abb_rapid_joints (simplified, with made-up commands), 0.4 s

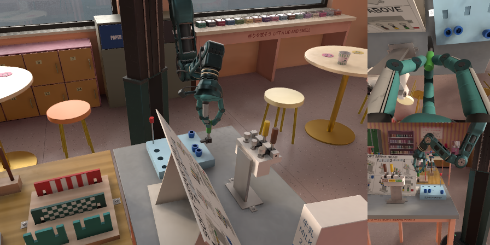R joints 39 13 117 -23 -92 -149, 375 -287 220, 8 -4 -100, -22 97 -6, 12, tips 0 -14 152, 13 8 152, -12 7 152. Torso joints 832. Base. Camera 750 -1090 750, -44 74 -52, 86 51 0
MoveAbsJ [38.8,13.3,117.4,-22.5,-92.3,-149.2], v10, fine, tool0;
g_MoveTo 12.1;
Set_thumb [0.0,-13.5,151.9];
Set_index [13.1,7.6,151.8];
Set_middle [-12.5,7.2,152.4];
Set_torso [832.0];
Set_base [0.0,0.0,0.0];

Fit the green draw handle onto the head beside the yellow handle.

MoveAbsJ [28.5,27.4,110.2,-28.4,-102.2,-145.6], v300, fine, tool0;
g_MoveTo 0.5;
Set_thumb [0.0,2.5,143.3];
Set_index [-5.6,-3.7,140.0];
Set_middle [8.9,-4.9,138.5];
Set_base [-0.3,0.0,0.0];
